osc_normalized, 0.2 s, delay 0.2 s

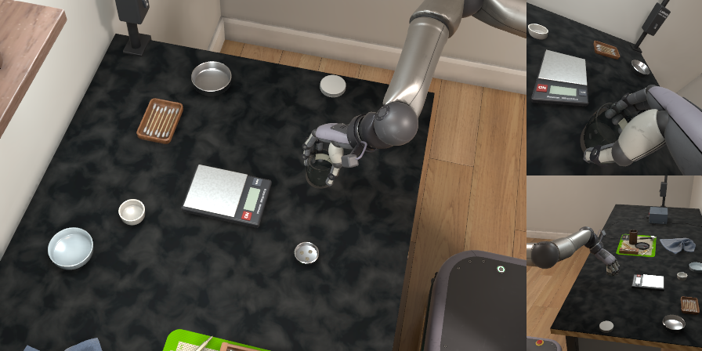R 532 82 94, 21 28 -94, 80 -60 0, 43, tips 13 3 105, 17 58 105, 3 60 105, -11 53 102. Camera 429 871 1214, 14 -55 -82, -97 -25 0

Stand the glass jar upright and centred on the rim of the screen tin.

[-0.013, 0.157, -0.012, 0.003, -0.005, 0.035, 0.29, -0.009, 0.001, -0.001, 0.000, 0.000, 0.000, 0.004, 0.007, 0.004, 0.000, 0.000, 0.000]
